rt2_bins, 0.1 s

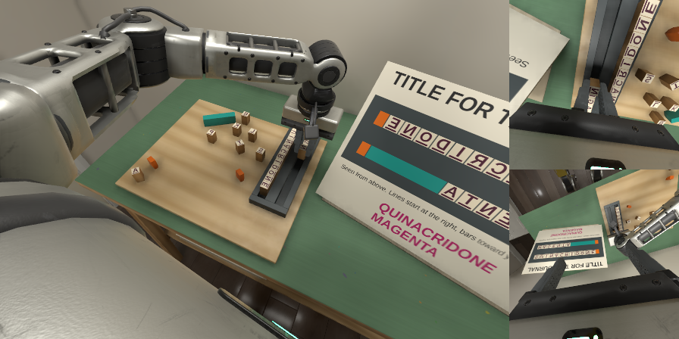R 402 28 463, 0 0 -100, 0 100 0, 110. L 487 139 68, 0 0 -100, -10 100 0, 17. Base. Head 32 53. Camera 103 39 496, 51 31 -80, 52 -85 0

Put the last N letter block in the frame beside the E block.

0 128 128 128 128 128 128 0 128 128 127 128 128 128 232 128 128 128 128 128
